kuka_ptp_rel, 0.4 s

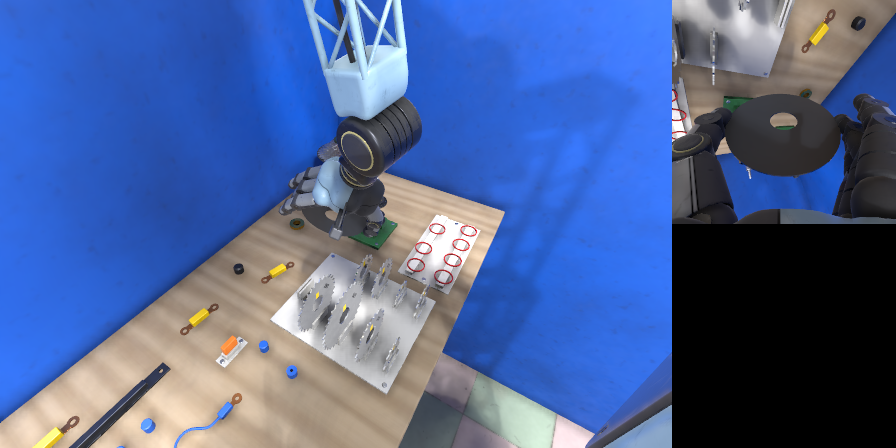R joints -16 64 -12 126 -1 -39 -27, 640 13 160, 52 -6 -86, 65 67 35, 134, tips 0 -80 177, 30 94 177, 0 77 179, -30 99 175. Torso joints 857. Camera 184 282 597, 64 -39 -66, -53 -85 -1

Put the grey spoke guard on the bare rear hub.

PTP_REL {A1 7.35, A2 2.39, A3 0.02, A4 1.55, A5 -10.58, A6 -14.81, A7 25.12}
GRIP(118.8)
